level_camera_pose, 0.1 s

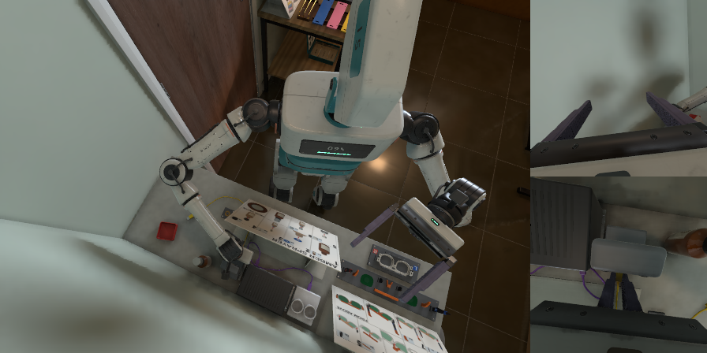R -136 1111 44, 0 100 0, -91 0 41, 14. L 229 596 -10, -79 7 -61, -60 12 79, 128. Base. Camera 1151, -3 95 32, 100 3 0
R466778261500600500409500541014 L557649248421507439440512579128 B500500500

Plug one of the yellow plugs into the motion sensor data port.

R465778258499600498409500541000 L557649247421507439440512579128
